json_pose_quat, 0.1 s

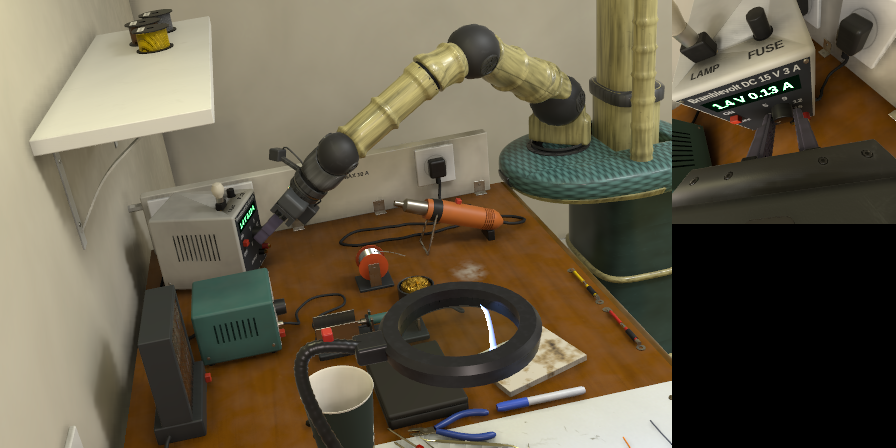R 751 244 80, 71 -22 -67, -36 -93 -8, 27. Camera 727 1615 726, -8 -90 -43, -98 15 -14
{"arm": {"position": [0.751, 0.244, 0.080], "rotation": [0.037, 0.894, -0.185, 0.407], "gripper": 0.027}}

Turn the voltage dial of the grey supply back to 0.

{"arm": {"position": [0.752, 0.246, 0.078], "rotation": [0.176, 0.902, -0.118, 0.376], "gripper": 0.024}}
